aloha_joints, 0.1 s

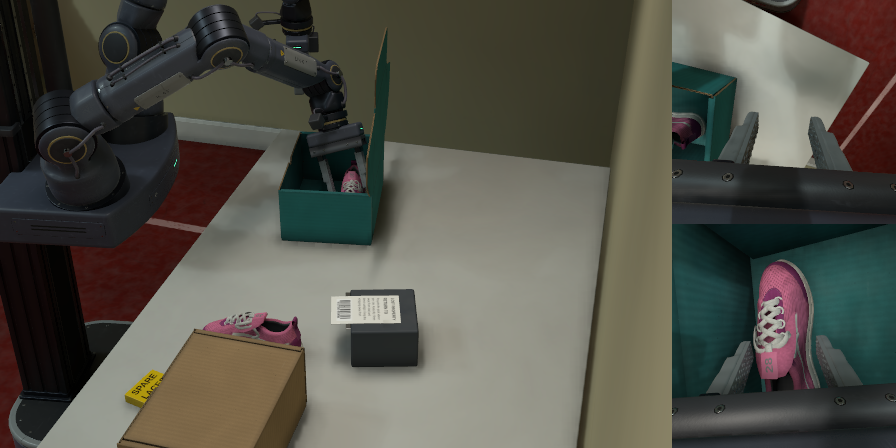R joints -21 67 16 74 -68 70 -18, 565 -12 61, 28 -38 -88, -95 1 -31, 62. L joints -15 20 -10 104 -19 59 25, 433 206 187, 0 0 -100, -15 99 0, 50. Torso joints 491. Base. Camera 776 -1742 1046, -12 84 -53, 99 13 -2
[-0.267, 0.355, -0.172, 1.819, -0.340, 1.036, 0.442, 0.45, -0.358, 1.162, 0.285, 1.298, -1.186, 1.220, -0.308, 0.57, 0.491, 0.000, 0.000, 0.000]

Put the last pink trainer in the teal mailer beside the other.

[-0.267, 0.354, -0.172, 1.820, -0.340, 1.036, 0.442, 0.45, -0.375, 1.090, 0.304, 1.313, -1.147, 1.270, -0.342, 0.57, 0.491, 0.000, 0.000, 0.000]
